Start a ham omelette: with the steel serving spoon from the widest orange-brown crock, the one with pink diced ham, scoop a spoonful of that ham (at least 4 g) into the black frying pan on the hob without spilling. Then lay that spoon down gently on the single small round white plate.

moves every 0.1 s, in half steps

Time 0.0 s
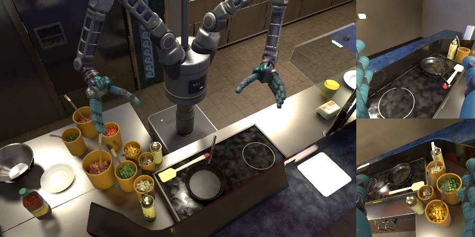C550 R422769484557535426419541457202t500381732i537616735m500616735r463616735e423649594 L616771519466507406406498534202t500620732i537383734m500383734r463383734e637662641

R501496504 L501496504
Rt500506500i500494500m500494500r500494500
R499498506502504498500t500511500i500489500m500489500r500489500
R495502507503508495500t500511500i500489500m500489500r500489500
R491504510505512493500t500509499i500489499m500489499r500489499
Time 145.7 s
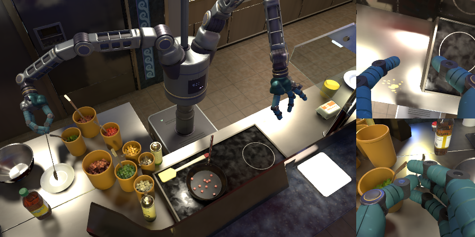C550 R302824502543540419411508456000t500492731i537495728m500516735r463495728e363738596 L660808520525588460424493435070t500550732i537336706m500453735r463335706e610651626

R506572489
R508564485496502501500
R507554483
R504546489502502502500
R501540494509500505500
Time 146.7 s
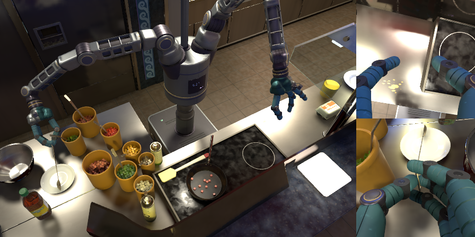C550 R303854500539559429410506456000t500491731i537495728m500515735r463495728e364751590 L661808520525588460424492435070t500550732i537336706m500453735r463335706e610651626

R496542513531498515500
R498538511529498513500
R499534508526498512500
R501528504522498510500
R501522504517498507500
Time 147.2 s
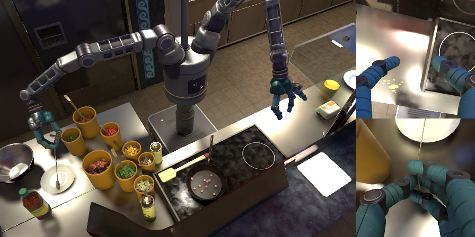C550 R302864502534576445411507456000t500491731i537495728m500515735r463495728e368747581 L660808520525588460424493435070t500550732i537336706m500453735r463335706e610651626

R500514502511498506500
R501508504509500505500
R502502502505500503500
hold
hold
hold
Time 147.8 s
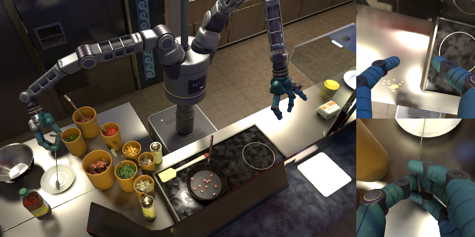C550 R302867502532580449411507455000t500491731i537495728m500515735r463495728e369747579 L661808520525588460424493435070t500550732i537336706m500453735r463335706e610651626

Rt500508497m500483493
R503494504t500499500m500499500
R503492504i500501500m500501500r500501500
R500490502m500499500
R500488502m500500499r500501500
R501488504t500499499i500502500m500500499r500502500
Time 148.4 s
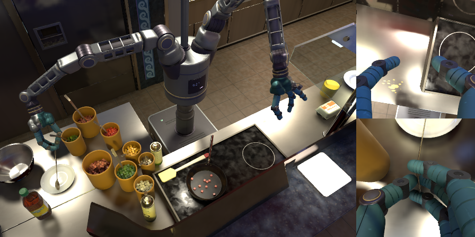C550 R302866502532580449411507455000t500489732i537496728m500518736r463496728e369746578 L660808520525588460424493435070t500550732i537336706m500453735r463335706e610651626

R501486506t500491499i500512502m500506498r500512502
R501484508t500494500i500509503m500501499r500509503
R500476512t500491500i500514504m500505499r500515504
R498468514t500495501i500511504r500512504
R495454521t500491501i500515503m500508500r500515503
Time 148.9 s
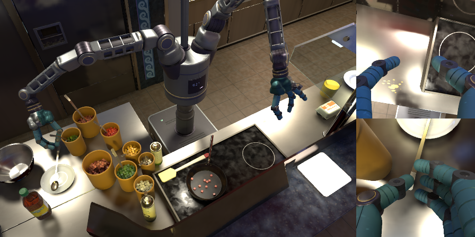C550 R301862504532580449411507456013t500481731i537511732m500522734r463511732e369741579 L660808520525588460424493435070t500550732i537336706m500453735r463335706e610651626

R496444525t500496500i500509502m500503500r500508502
R495432529t500492500i500511501m500507500r500510501
R493424532t500497500i500505501m500502500r500505501
R492416534t500492500i500509500m500508500r500509500
R490410536t500497500i500504500m500503500r500504500
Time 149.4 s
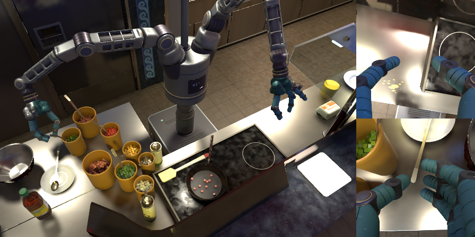C550 R299845511531580448410506456029t500473732i537525735m500530734r463524734e370726582 L660808520525588460424493435070t500550732i537336706m500453735r463335706e610651626

R492406538t500492500i500508500m500508500r500508500
R492406538t500497500i500503500m500503500r500503500
R492410536t500492500i500508500m500508500r500508500
R491418532t500497500i500503500m500503500r500503500
R494432527t500492500i500508500m500508500r500508500
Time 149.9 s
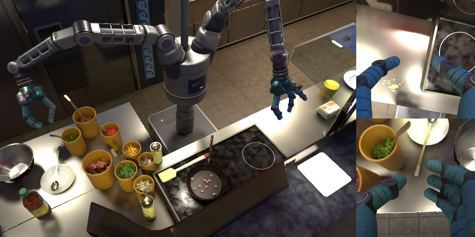C550 R297823519531580449410506456046t500464732i537534734m500539734r463534734e372712587 L661808520525588460424492435070t500550732i537336706m500453735r463335706e610651626

R497446521t500496500i500503500m500503500r500503500e500496502
R498462514t500492500i500507500m500507500r500508500
R500476510t500494500i500506500
Rt500495500i500505500m500502500
R501494504m500499500
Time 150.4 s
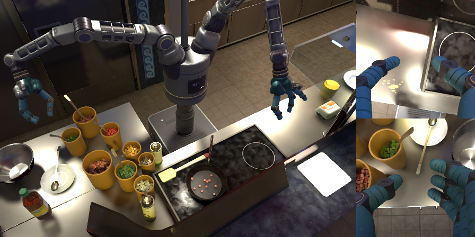C550 R296814523531580449411507456062t500456732i537542735m500546735r463542734e373709587 L660808520525588460424493435070t500550732i537336706m500453735r463335706e610651626

Rm500497500
hold
hold
hold
hold
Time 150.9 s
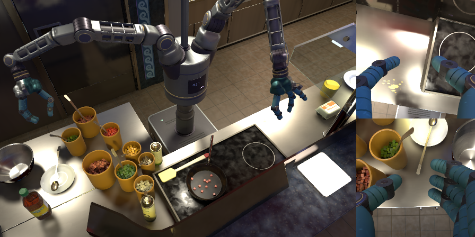C550 R296814523532580449411507455060t500455732i537543735m500543734r463542734e373710588 L660808520525588460424493435070t500550732i537336706m500453735r463335706e610651626

hold
hold
hold
hold
hold
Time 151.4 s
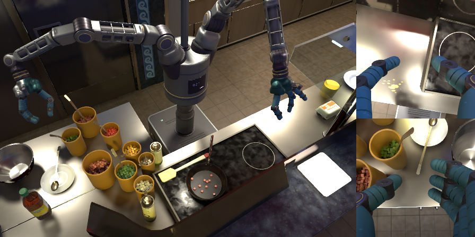C550 R296814523532580449411507455060t500455732i537543735m500543734r463542734e373710588 L660808520525588460424493435070t500550732i537336706m500453735r463335706e610651626

done
